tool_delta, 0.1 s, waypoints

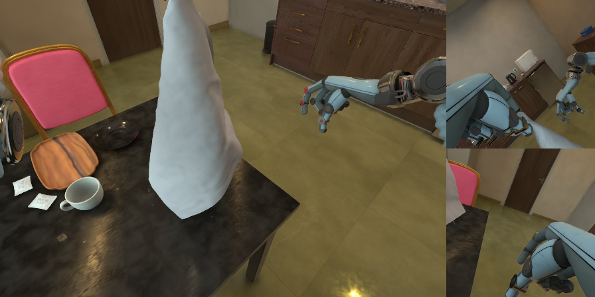R 224 350 445, -24 97 -9, -37 0 93, 28, tips 17 53 128, 16 124 127, 7 70 82, -9 63 72, -20 61 63. L -76 71 391, 24 97 11, -87 26 -42, 0, tips 20 -80 126, 18 -93 127, 7 -62 78, -10 -65 58, -22 -63 51. Head 3 46. Camera 1378, 0 72 69, 100 0 0

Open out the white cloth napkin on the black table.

R500500499501499499499t499500500i500500500m500500500r500500499l501500499 L501500500500503513500t498479490i504523490m501500496r500500500l501501501 E505501
